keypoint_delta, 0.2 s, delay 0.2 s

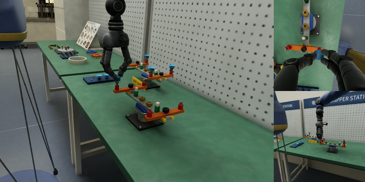R -70 261 831, 4 100 0, -86 4 -51, 11, tips 0 -19 177, 15 14 178, -15 15 178. Base. Camera 446, 2 38 92, 100 -6 0

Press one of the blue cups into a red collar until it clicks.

R500504500490501495509500506t500507497i500493497m500494498 B500500500
